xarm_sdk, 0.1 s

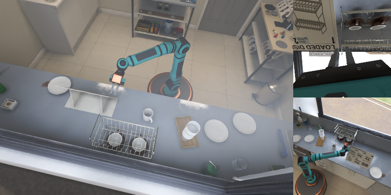R 682 -431 264, 93 0 -38, -8 98 -20, 20. Base. Camera 1276 -74 1329, -51 -9 -86, -27 96 6
arm.set_servo_cartesian([681.5, -431.4, 264.0, -151.9, 64.6, -149.3])
arm.set_gripper_position(157)
base.move(0.0, 0.0, 0.0)

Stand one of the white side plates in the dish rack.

arm.set_servo_cartesian([625.5, -477.0, 308.2, -143.1, 60.2, -142.0])
base.move(0.0, 0.2, 0.0)
